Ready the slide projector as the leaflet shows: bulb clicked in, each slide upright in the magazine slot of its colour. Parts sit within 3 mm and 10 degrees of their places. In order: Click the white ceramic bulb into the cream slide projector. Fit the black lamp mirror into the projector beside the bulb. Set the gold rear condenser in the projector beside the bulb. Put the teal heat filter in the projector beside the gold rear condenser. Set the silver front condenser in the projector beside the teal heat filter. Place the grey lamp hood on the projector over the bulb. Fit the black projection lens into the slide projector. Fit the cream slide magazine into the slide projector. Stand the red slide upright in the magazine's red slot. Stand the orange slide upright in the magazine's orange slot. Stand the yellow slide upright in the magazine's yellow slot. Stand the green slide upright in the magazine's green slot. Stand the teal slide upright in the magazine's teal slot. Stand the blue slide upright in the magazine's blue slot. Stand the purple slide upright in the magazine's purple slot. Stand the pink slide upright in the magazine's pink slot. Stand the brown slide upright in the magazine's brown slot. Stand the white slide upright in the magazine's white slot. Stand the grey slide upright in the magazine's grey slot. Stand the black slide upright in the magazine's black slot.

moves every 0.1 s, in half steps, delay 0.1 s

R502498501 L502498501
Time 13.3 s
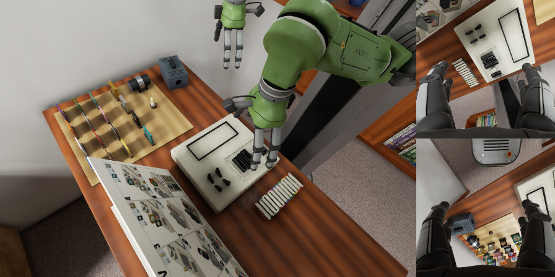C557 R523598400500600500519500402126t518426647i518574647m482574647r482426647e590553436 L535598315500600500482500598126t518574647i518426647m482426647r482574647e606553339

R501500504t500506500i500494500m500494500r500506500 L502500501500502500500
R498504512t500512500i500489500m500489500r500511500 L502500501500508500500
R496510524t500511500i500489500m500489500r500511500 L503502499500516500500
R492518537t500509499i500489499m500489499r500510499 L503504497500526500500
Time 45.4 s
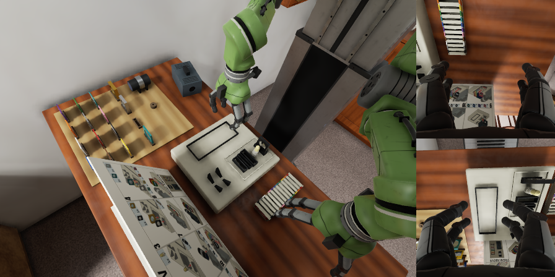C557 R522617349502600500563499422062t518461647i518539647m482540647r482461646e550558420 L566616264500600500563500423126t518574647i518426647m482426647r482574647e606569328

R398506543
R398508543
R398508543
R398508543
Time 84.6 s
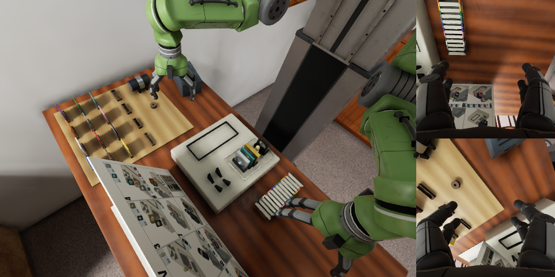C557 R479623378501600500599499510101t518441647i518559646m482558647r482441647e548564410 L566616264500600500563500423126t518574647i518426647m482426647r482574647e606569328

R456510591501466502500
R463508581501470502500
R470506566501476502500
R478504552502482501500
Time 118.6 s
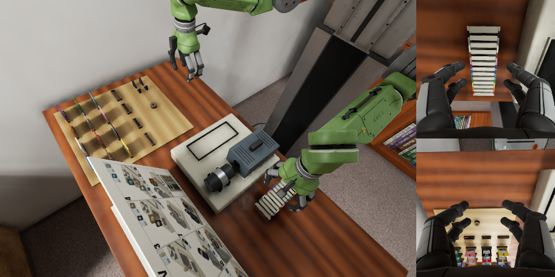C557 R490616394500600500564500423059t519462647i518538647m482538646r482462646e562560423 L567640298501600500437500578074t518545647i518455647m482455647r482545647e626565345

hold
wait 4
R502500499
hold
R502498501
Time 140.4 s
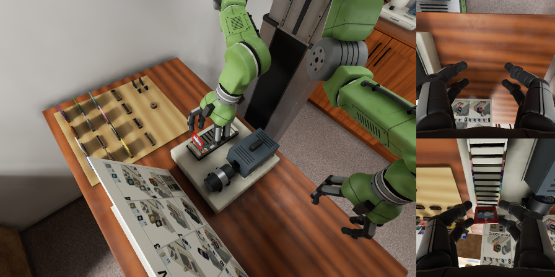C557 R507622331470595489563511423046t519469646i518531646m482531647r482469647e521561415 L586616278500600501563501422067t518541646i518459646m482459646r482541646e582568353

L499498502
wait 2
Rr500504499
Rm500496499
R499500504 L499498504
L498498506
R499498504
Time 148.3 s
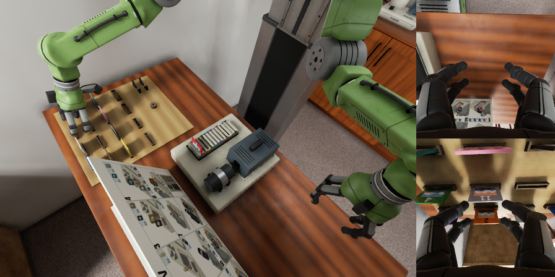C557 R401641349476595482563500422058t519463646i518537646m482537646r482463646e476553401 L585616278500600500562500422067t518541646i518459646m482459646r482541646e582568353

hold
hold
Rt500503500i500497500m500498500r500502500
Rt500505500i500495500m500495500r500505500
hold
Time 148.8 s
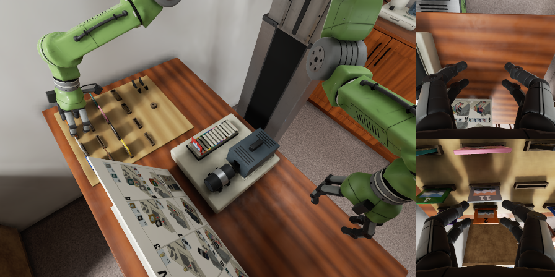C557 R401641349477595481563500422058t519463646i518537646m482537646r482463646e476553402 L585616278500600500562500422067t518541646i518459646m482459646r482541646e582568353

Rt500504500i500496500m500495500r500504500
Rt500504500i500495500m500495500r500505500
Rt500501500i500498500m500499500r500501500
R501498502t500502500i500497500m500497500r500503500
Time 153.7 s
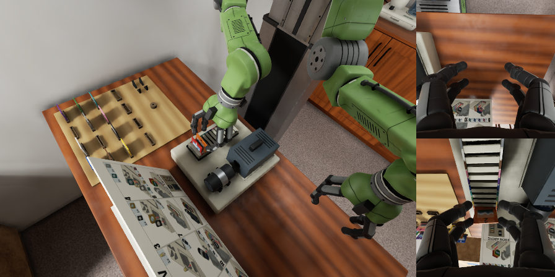C557 R509626332472595488562508422046t519469646i518531646m482531647r482468647e521561416 L586616278500600501562501422067t518541646i518459646m482459646r482541646e582568353

R496514507492500493500
R496512505493498494500
R499506504495500496500
R499502504r500505499
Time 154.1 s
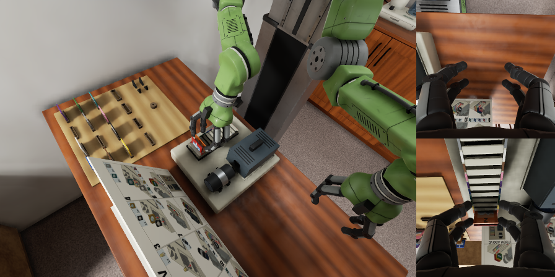C557 R509629333478596482563500422046t519469646i518531646m482531647r482468647e520563421 L585616278500600501562501422067t518541646i518459646m482459646r482541646e582568353

Rm500496499
hold
R501500502
hold
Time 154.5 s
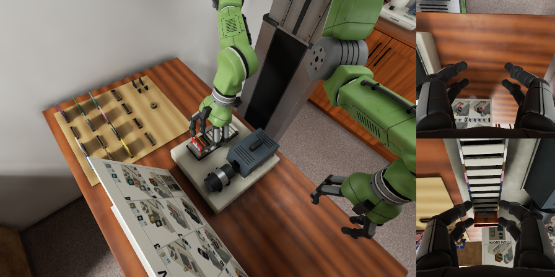C557 R509629333478596482562500422046t519469646i518531646m482531647r482469647e520563421 L586616278500600501562501422067t518541646i518459646m482459646r482541646e582568353

hold
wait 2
Rt500496500i500504500m500500499r500500499
R499496502t500494500i500506500m500503499r500497499
R499490502m500504499r500496500
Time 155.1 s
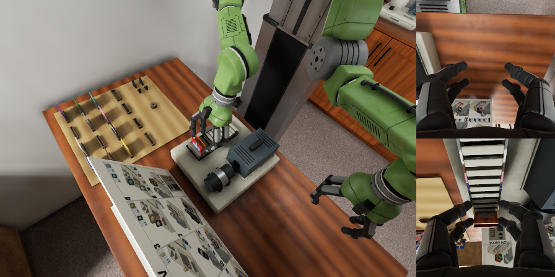C557 R509629333478596482562500422048t519468646i518532646m482532646r482468646e520563421 L585616278500600501562500422067t518541646i518459646m482459646r482541646e582568353

R499484502m500505500r500496500
R499470502r500496501
R498456501
R480458503502498499500
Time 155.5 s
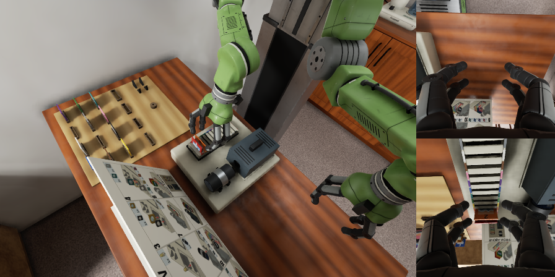C557 R509625333478596482562500422058t519463646i518537646m482536646r482464646e520562421 L585616278500600501562501422067t518541646i518459646m482459646r482541646e582568353

R460468503504498495500
R437484502506500493500
R418498501509500492500
R404508501509500490500
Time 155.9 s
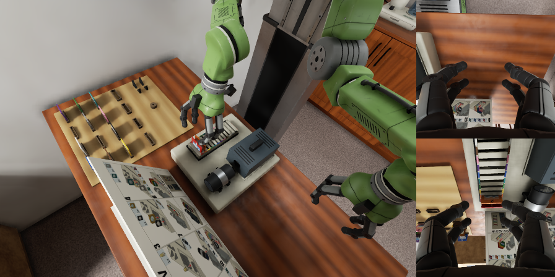C557 R500619333481597484563500422058t519463646i518537646m482537646r482463647e519560420 L586616278500600500562501422067t518541646i518459646m482459646r482541646e582568353

R398514501507500490500
R397516503507500490500
R397516503509500490500
R399518504509500490500
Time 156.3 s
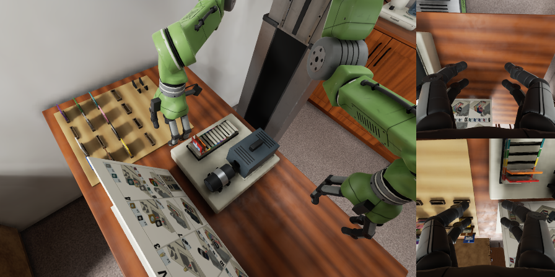C557 R479622333489599490563499423058t519463646i518537646m482537646r482463647e513559412 L585616278500600500562501422067t518541646i518459646m482459646r482541646e582568353

R401520502509500490500
R414520502506500493500
R429518502506500495500
R451520504505500497500
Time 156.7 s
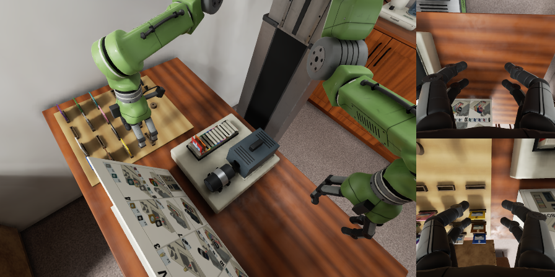C557 R458626333497600497563499423058t519463646i518537646m482537646r482463647e501556400 L585616278500600500562500422067t518541646i518459646m482459646r482541646e582568353

R468518503502500499500
R482516503
R491512502
R499508502500500500500
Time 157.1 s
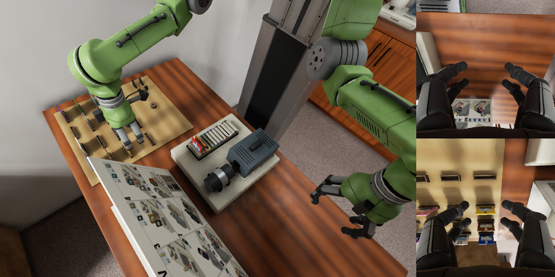C557 R450631334500600500563500423058t519463646i518537646m482537646r482463647e494554396 L585616278500600500562500422067t518541646i518459646m482459646r482541646e582568353

hold
hold
hold
hold
R499506502
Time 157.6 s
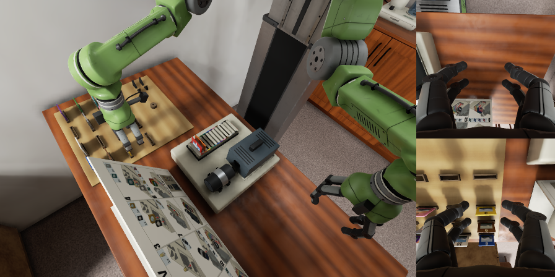C557 R450632334500600500563500423058t519463646i518537646m482537646r482463647e494554395 L585616278500600501562500422067t518541646i518459646m482459646r482541646e582568353

R500516500
R502524501
R501530502
R501524502
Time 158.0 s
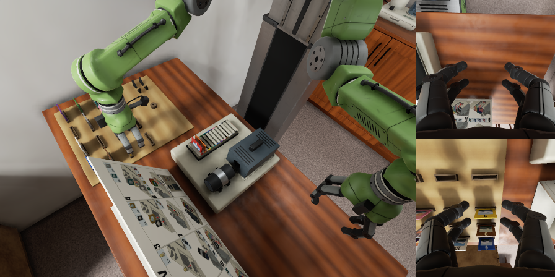C557 R450636333500600500563500423058t519463646i518537646m482537646r482463647e494554394 L585616278500600500562500422067t518541646i518459646m482459646r482541646e582568353

R501516502
R501508502
hold
R499500502
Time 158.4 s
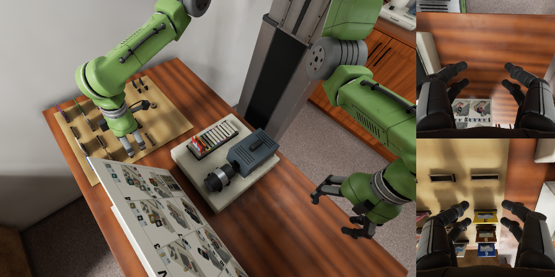C557 R450639333500600500563500423058t519463646i518537646m482537646r482463647e493555394 L585616278500600500562500422067t518541646i518459646m482459646r482541646e582568353

hold
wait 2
Rt500505500i500495500m500495501r500505500
hold
Rt500505500r500505500
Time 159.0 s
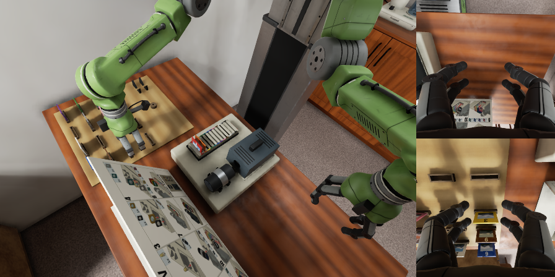C557 R449640333500600500563500423056t519464646i518536646m482537646r482463647e493555394 L585616278500600501562500422067t518541646i518459646m482459646r482541646e582568353

Ri500496500m500496500r500504500
Rt500506499i500491499m500491498r500509498
Rt500501500i500499500m500499500r500501500
R501494502t500499500
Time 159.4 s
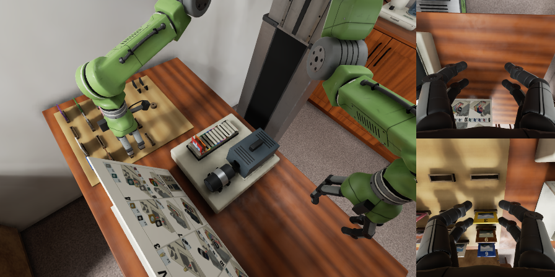C557 R449640333500600500563500423045t519469646i518530646m482532647r482468647e493555394 L585616278500600501562500422067t518541646i518459646m482459646r482541646e582568353

R501486502
R504472501r500501500
R508456502m500499499
R526448503m500498499r500502499
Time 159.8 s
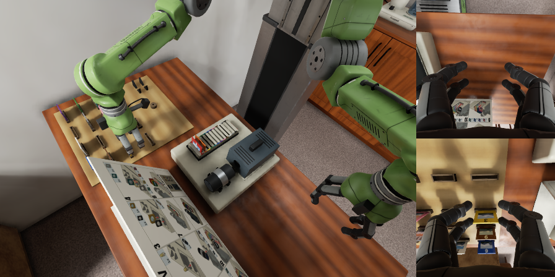C557 R450637333500600500563500423046t519469646i518531646m482532647r482468647e494555394 L585616278500600501562500422067t518541646i518459646m482459646r482541646e582568353

R555448504501500502500
R580452503503500503500e545510524 Le500498500
R597456503506500502500r500502500e548508522
R605460504506500502500m500498500e524500509 Le500508500
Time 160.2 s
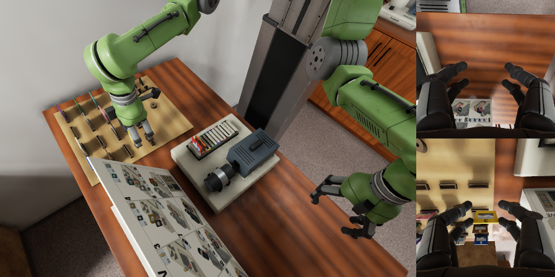C557 R460626334498600500563501423046t519469646i518531646m482532646r482468646e501555400 L585616278500600501563500422067t518541646i518459646m482459646r482541646e582568353

R607462504506500502500e542494521
R607466504506500502500e540496520
R610464503506502502500r500503500
R609468505506500502500m500497500
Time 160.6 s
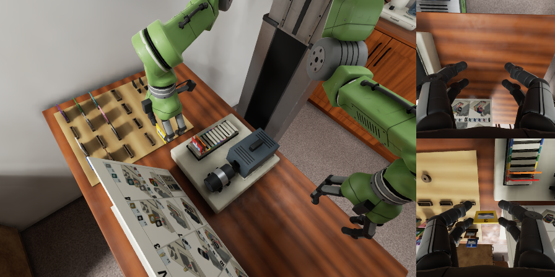C557 R483617334495600504563506423046t519469646i518531646m482532647r482468647e511555405 L585616278500600501562501422067t518541646i518459646m482459646r482541646e582568353

R607472504506500502500
R597482503
R580496503504500499500
R555512504
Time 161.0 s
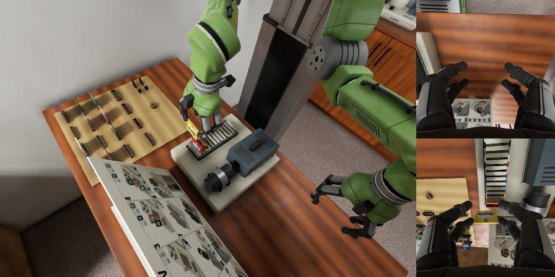C557 R505611334493600507563510423046t519469646i518531646m482532647r482468647e518553407 L586616278500600501562501422067t518541646i518459646m482459646r482541646e582568353

R527530502
R508534502r500503499
R501526502
R499514502m500497499
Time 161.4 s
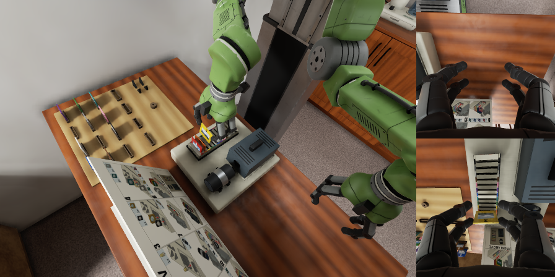C557 R512616334493599509563511423046t519469646i518531646m482532647r482468647e519554406 L586616278500600501562501422067t518541646i518459646m482459646r482541646e582568353

R499508504m500496499
hold
hold
hold
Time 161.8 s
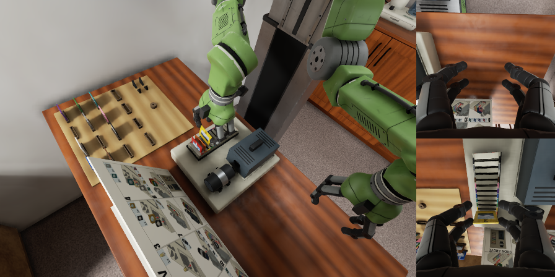C557 R512619335493599508563511423046t519469646i518531646m482531646r482468646e519554406 L585616278500600501562501422067t518541646i518459646m482459646r482541646e582568353

hold
hold
Rr500504500
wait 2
R499504502
R498510499502500499500
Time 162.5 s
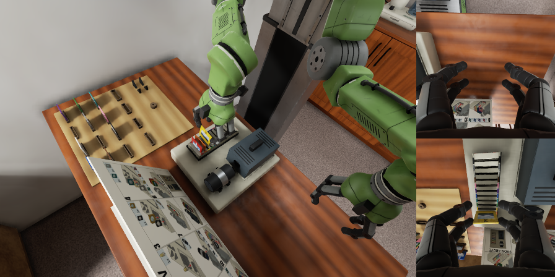C557 R512619335493599508563511423046t519469646i518531646m482531646r482468647e519554406 L585616278500600501562501422067t518541646i518459646m482459646r482541646e582568353

R496514499m500496500r500504499
R496514501
R498512501
R501510502
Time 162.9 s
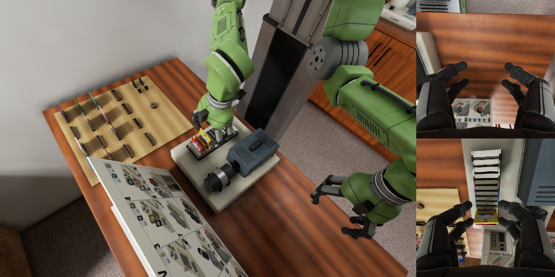C557 R512622334494599510563511423046t519469646i518531646m482532647r482469647e519555405 L585616278500600501562501422067t518541646i518459646m482459646r482541646e582568353

R504506501
R504504499
R502504501497500497500
R499506504493500496500
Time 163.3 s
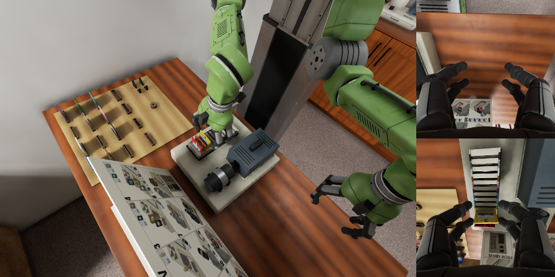C557 R512623334494599510563511423046t519469646i518531646m482532647r482469647e519555404 L585616278500600501562500422067t518541646i518459646m482459646r482541646e582568353

R496510507492500493500m500496499
R496514507492500493500
R496514507492500493500
R496512507492500493500r500505499
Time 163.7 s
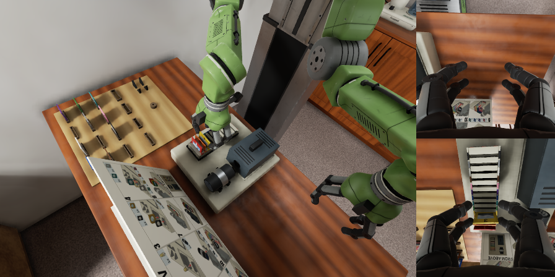C557 R512626334498600505563505423046t519469646i518531646m482531647r482468647e518557408 L585616278500600501562501422067t518541646i518459646m482459646r482541646e582568353

R498510506
hold
hold
hold
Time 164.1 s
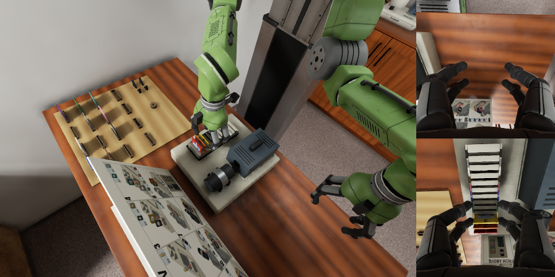C557 R511628334501600501563500423046t519469646i518531646m482531647r482469646e518558410 L585616278500600501562501422067t518541646i518459646m482459646r482541646e582568353

hold
Rt500494500i500506500m500502499r500498500
R501496504i500507500m500504499r500496500
R501490504m500505499r500495500
R499482502m500504500r500496500
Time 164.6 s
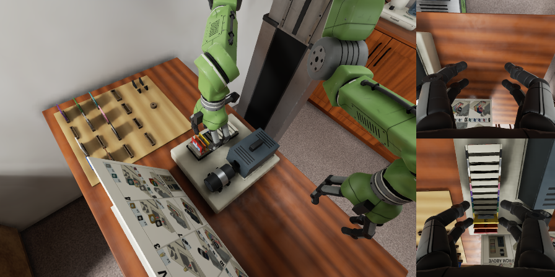C557 R511628335501600501563500423056t519464646i518536646m482534646r482466646e518558410 L585616278500600501562501422067t518541646i518459646m482459646r482541646e582568353

R499468502r500497500
R497458503
R481460509499500502500
R460470517499500504500
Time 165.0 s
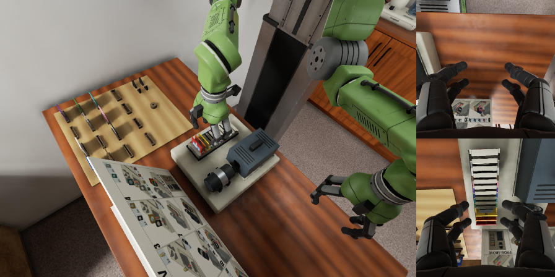C557 R510620335501600501563500423059t519463646i518537646m482537646r482463646e518557411 L585616278500600501562501422067t518541646i518459646m482459646r482541646e582568353

R438484526497500503500
R420494533496500505500
R408500536496500507500
R403504538494500507500
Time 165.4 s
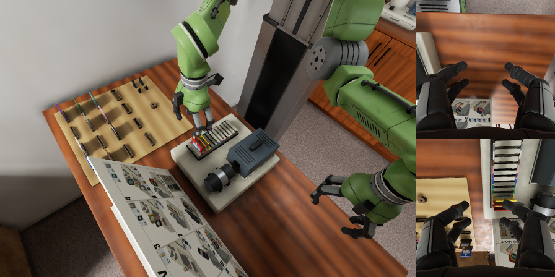C557 R496617340498600498563500423059t519463646i518537646m482537646r482463646e516556415 L585616278500600501562501422067t518541646i518459646m482459646r482541646e582568353

R401506538494500507500
R401508538495500509500
R401508538495500509500
R401510538495500509500
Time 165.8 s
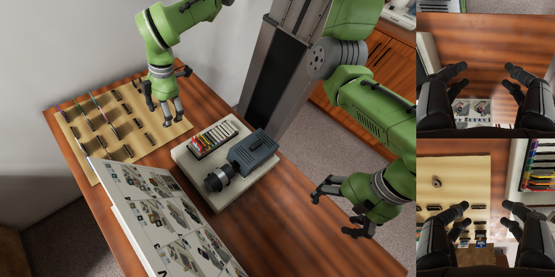C557 R474619348494600494563500423059t519463646i518537646m482537646r482463646e514558420 L585616278500600501562501422067t518541646i518459646m482459646r482541646e582568353

R400508537493500508500
R401510538495500509500
R401510538495500509500
R401510538495500509500
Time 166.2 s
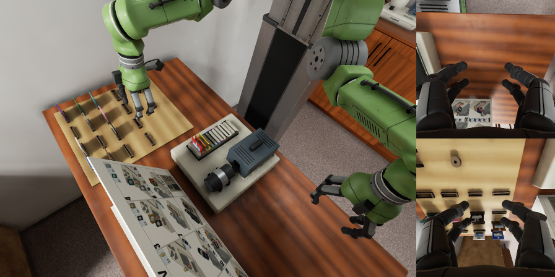C557 R450622357488599490564499423059t519463646i518537646m482537646r482463646e509560420 L585616278500600500562500422067t518541646i518459646m482459646r482541646e582568353

R401510538495500509500
R402512536493500508500
R402512536493500508500
R401512538495500509500
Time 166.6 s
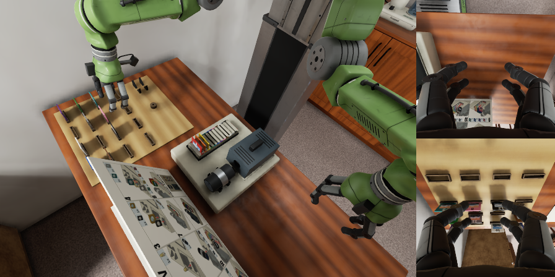C557 R431624363484598486564499423059t519463646i518537646m482537646r482463646e504561418 L585616278500600500562500422067t518541646i518459646m482459646r482541646e582568353

R401512538495500509500
R404514535495502509500
R416514530495502509500
R430516525496500507500
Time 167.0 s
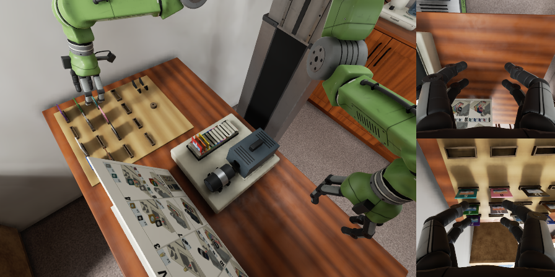C557 R409627371480596483563500423059t519463646i518537646m482537646r482463646e492560417 L585616278500600500562500422067t518541646i518459646m482459646r482541646e582568353

R449516518496500505500
R465516513
R483516508499500504500
R495512503
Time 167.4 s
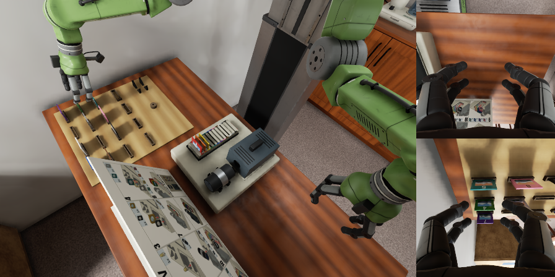C557 R399631375477595481564500423059t519463646i518537646m482537646r482463646e484558416 L585616278500600500562500422067t518541646i518459646m482459646r482541646e582568353

R500508500
hold
hold
hold
hold
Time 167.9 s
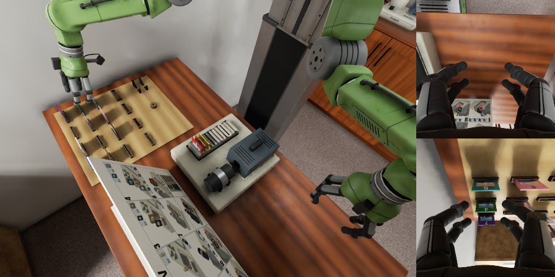C557 R399633375476595481564500423059t519463646i518537646m482537646r482463646e484558416 L585616278500600500562500422067t518541646i518459646m482459646r482541646e582568353

hold
hold
R502498501
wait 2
R502506501
R504516501501502498500
R504526501
R502530501
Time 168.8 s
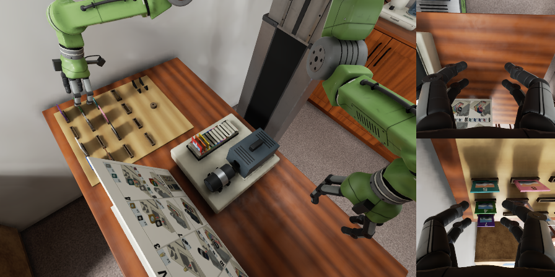C557 R399635374477595481563500423059t519463646i518537646m482537646r482463646e483558416 L585616278500600500562500422067t518541646i518459646m482459646r482541646e582568353

R500524500
R502516501
R502508501
hold
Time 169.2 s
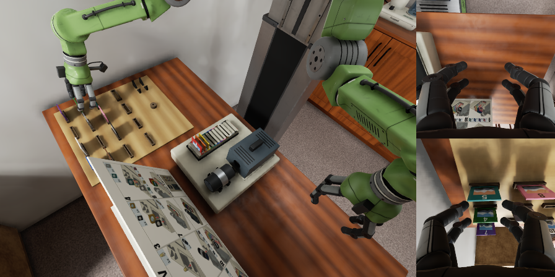C557 R399640374477595481563500422059t519463646i518537646m482537646r482463646e482558415 L585616278500600500562500422067t518541646i518459646m482459646r482541646e582568353

R501500502
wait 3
Rt500505500i500495500m500495500r500505500
hold
Rt500505500r500505500
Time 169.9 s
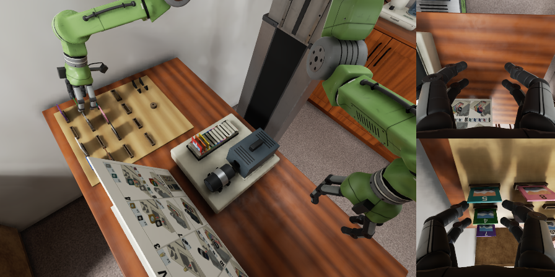C557 R399641374477595481563500422055t519465646i518536646m482535646r482465646e482558415 L585616278500600500562500422067t518541646i518459646m482459646r482541646e582568353

Rt500502500i500497500m500497500r500503500
Rt500505499i500492499m500492499r500508499
Rt500505499i500491499m500491499r500509499
R502494501t500506499i500492498r500509498
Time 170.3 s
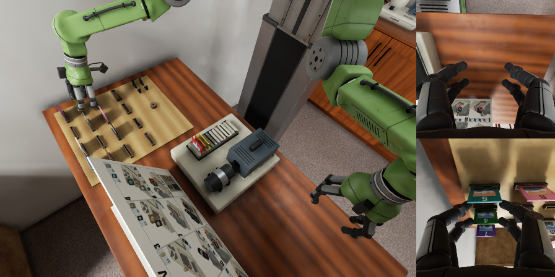C557 R399641374477595481563500422046t519469646i518531646m482532646r482468646e482559415 L585616278500600500562500422067t518541646i518459646m482459646r482541646e582568353

R502486501t500498501i500504501m500500501r500500501
R502472501t500496501i500506501r500500501
R502454501r500500501
R516450496r500501499e520506504
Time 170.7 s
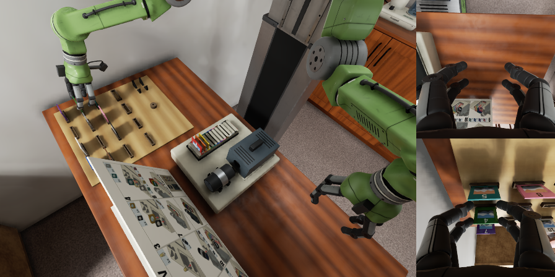C557 R399638374477595481563500422042t519471646i518529646m482532647r482468647e483558415 L585616278500600500562500422067t518541646i518459646m482459646r482541646e582568353

R539454488e536514506
R566462480502500501500
R585468473m500498499r500502499
R599476468502500501500
